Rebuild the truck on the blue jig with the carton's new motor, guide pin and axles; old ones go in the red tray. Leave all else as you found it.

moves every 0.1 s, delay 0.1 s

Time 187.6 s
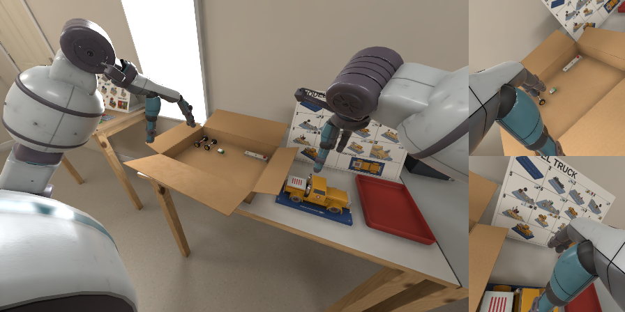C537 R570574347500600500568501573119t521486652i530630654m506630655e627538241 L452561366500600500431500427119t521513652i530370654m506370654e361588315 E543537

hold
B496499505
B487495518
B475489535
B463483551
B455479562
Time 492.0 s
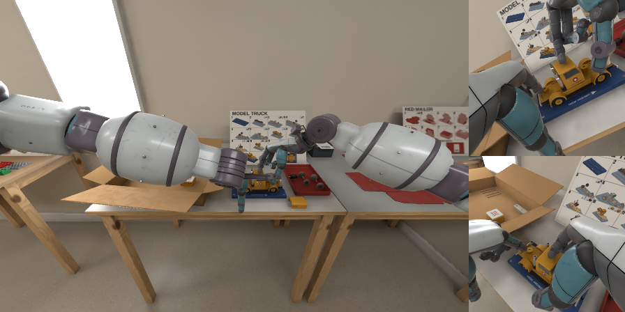C528 R532591380463590478462507592046t522513654i521603655m508554593e641562287 L504603372506598518502518402085t521514652i522372653m508446593e396516311 E500528

L503508511
L504507511
Ri499505500 L507506511
L511504507i504500500
L513503502i505501501
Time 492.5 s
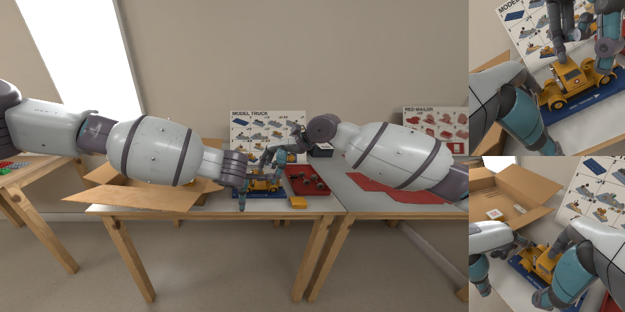C528 R532590380463590478462507592046t522513654i521603655m508554593e642562287 L506605377506598519503519402087t521514652i519368652m508446593e398518312 E500528

L512503497i505503502
L509503493i504504502
L505503491i502505502e504498501
L501502490i500506502e499497499
L499497490i499506502e496493497
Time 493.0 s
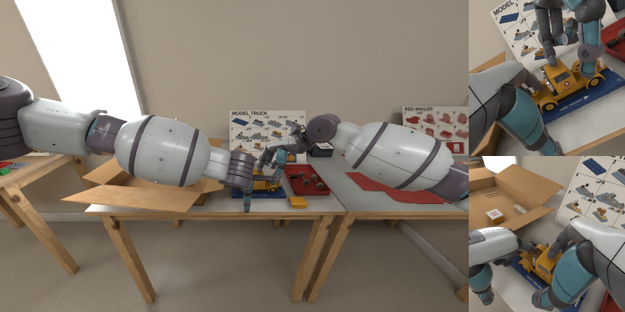C528 R532590380463590478462507592046t522513654i522603655m508554593e641562287 L510605374506598518502518402087t521514652i525368652m508446593e401518314 E500528

L499488491i498505502
L500484494
L501486498i497500500
L494492505i498497499
L481497512e485498492
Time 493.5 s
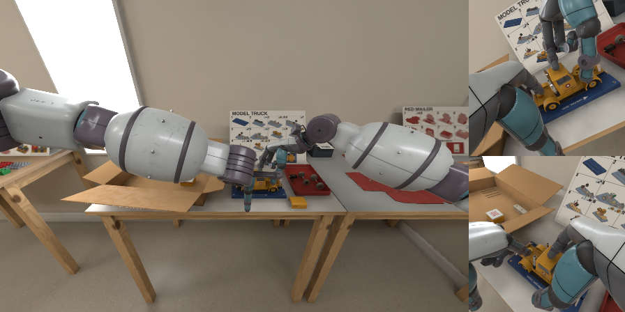C528 R532590380463590478462507592046t522513654i521603655m508554593e641562287 L510599371506598518502518402084t521514652i523374654m508446593e400514313 E500528

L478501513e482498491
Ri499507499 L488501508
Ri499507499 L498501503
Li500498499
hold
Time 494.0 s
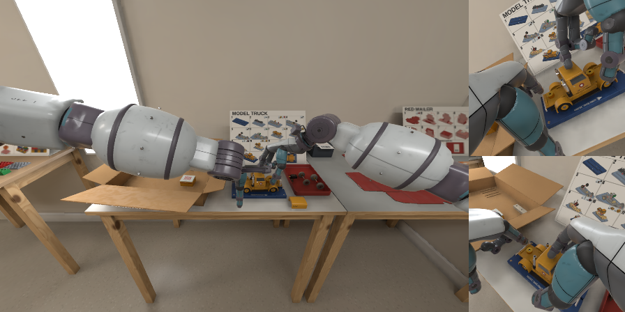C528 R532591380463590477462507592046t522513654i522603654m508554593e641562287 L503598374506598518502518402085t521514652i522372653m508446593e395514310 E500528

hold
hold
L499502502
hold
L500502502
Ri498506501
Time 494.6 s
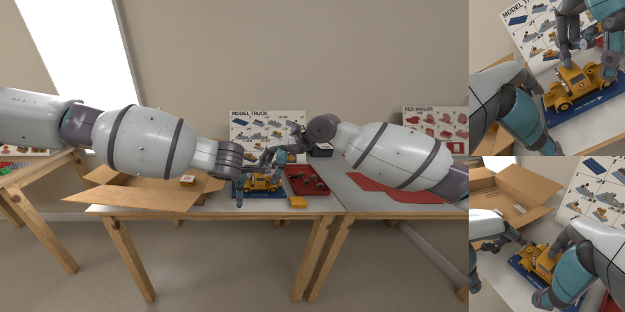C528 R532591380463590477462507592046t522513654i522604654m508554593e641562287 L503598374506598518502518402084t521514652i522375654m508446593e395514310 E500528

hold
L500502501
L501507496
L503513493
L504517497
Ri499506499 L504517504
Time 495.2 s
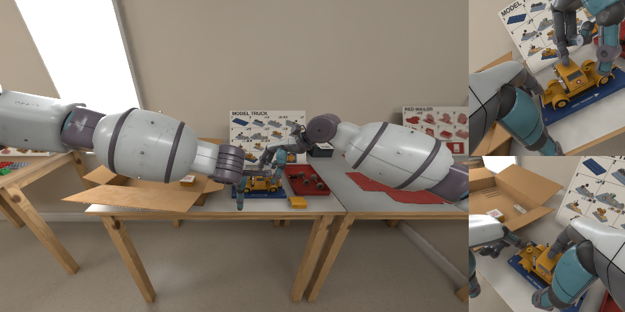C528 R532590380463590478462507592046t522513654i521603655m508554593e641562287 L504601372506598518502518402084t521514652i522375654m508446593e395515311 E500528

L502511510e506505504
L502507512e506501503
L504508513i501493498e506500503
Re498497503 L508508511i503490497
L512507506i505490497
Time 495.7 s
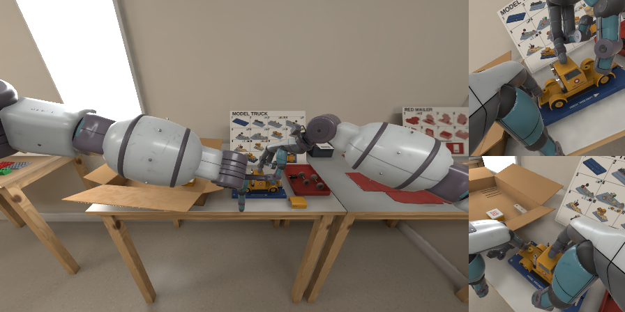C528 R532590380463590478462507592047t522513654i521604654m508554593e641562288 L505603376506598520503520402083t521514652i518376654m508446593e398517313 E500528

L513504501i506496499
Ri499506500 L510503494i505499500
L507502492i504501501
L503502491i502502501
L499501490i499502500
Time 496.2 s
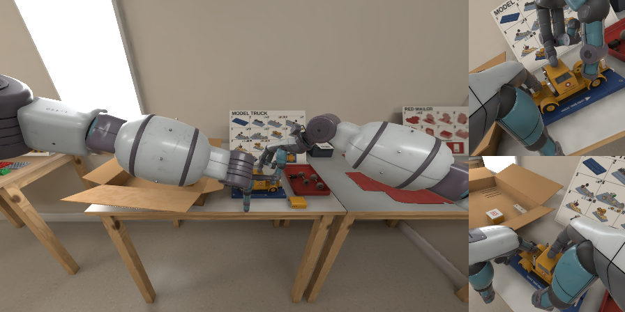C528 R532591380463590477462507592046t522513654i522603654m508554593e641561287 L510605375506598519502519402088t521514652i525367652m508446593e402518314 E500528

L498495491i499501500
L498489494i498499499
L490491499i497496498e489491493
Ri498506500 L481498504i497496498e483496491
L486508507e489504496
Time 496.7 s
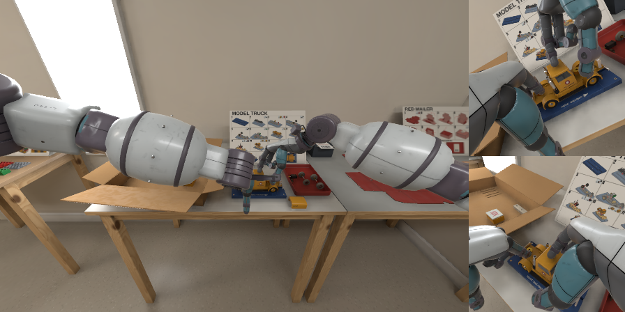C528 R532591380463590477462507592046t522513654i522603654m508554593e641561287 L508602371506598518502518402084t521514652i524374654m508446593e399516312 E500528

L497514508i499496499e499508502
L503511510e505506504
Ri499505500 L503508511i501496499e504503503
L504508512i502495498
L508507510i504496499
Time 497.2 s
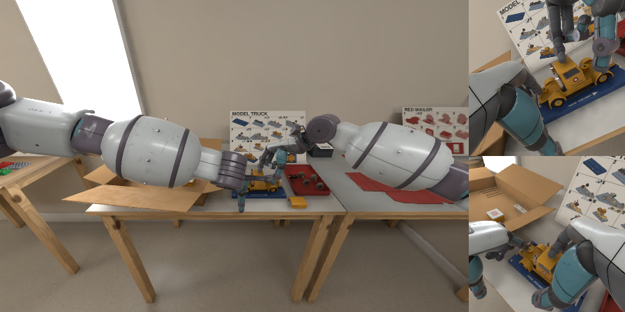C528 R532591380463590478462507592047t522513654i521605655m508554593e641561288 L505604375506598520502520402085t521514652i519373653m508446593e397518313 E500528

L511506505
L512505500i505499501
L511505496i504501501
Ri499505500 L508504492i504504502
L503503491i502506502
